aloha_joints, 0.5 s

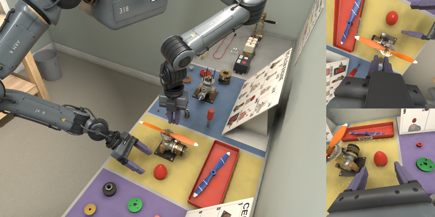R joints 16 63 -89 110 30 -16 -133, 351 -216 56, 69 41 -59, 51 -86 0, 76. L joints 82 -2 -107 99 -76 -16 134, 344 -64 174, 10 0 -99, -84 -54 -8, 16. Torso joints 671. Base. Camera 759 -510 838, -52 48 -71, 67 74 2
[1.432, -0.036, -1.869, 1.734, -1.319, -0.283, 2.339, 0.17, 0.284, 1.104, -1.557, 1.917, 0.530, -0.274, -2.328, 0.81, 0.671, 0.000, 0.000, 0.000]

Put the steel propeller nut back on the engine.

[1.419, -0.131, -1.963, 1.570, -1.204, -0.154, 2.314, 0.00, 0.285, 1.106, -1.556, 1.919, 0.529, -0.274, -2.327, 0.81, 0.670, 0.000, 0.000, 0.000]
